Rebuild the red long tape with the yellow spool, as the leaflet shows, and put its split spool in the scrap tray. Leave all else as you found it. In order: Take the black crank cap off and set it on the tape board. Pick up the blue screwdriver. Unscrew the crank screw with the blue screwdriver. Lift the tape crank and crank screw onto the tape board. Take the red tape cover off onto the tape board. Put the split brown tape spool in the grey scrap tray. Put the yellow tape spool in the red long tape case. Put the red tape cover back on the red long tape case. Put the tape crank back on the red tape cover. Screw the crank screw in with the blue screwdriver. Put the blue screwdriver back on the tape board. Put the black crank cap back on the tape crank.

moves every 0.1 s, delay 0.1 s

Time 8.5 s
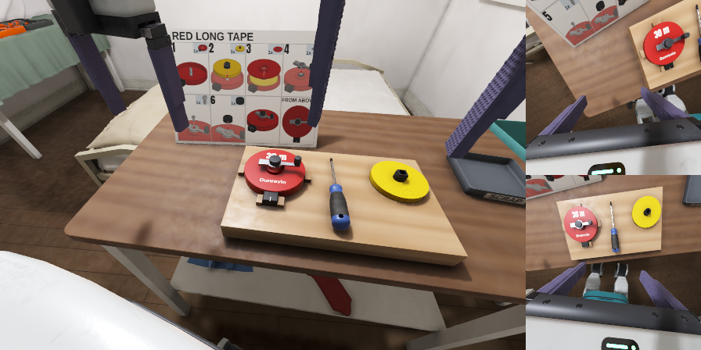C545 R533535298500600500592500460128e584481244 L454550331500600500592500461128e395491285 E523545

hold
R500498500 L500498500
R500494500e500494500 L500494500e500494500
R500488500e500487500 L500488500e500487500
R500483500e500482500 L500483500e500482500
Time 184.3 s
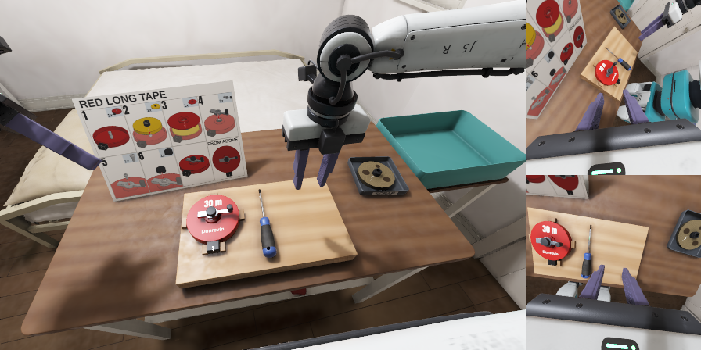C550 R527595321500600500599500516042e598516299 L423577318569572486555437445046e375543254 E492550

hold
hold
hold
hold
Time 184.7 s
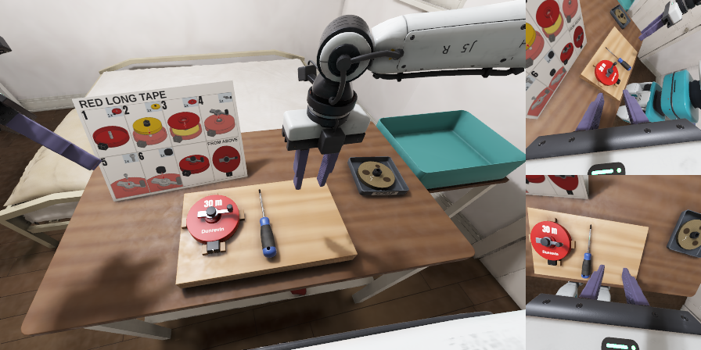C550 R527595321500600500599500516042e598516299 L423577318569572486555437445046e375543254 E492550

hold
hold
hold
hold
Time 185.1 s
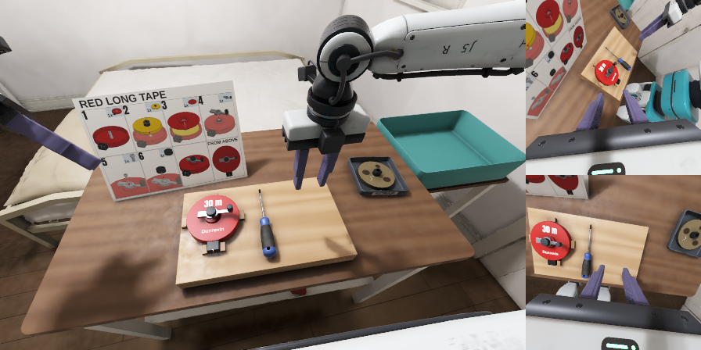C550 R527595321500600500599500516042e598516299 L423577318569571487555437445046e375543254 E492550

done
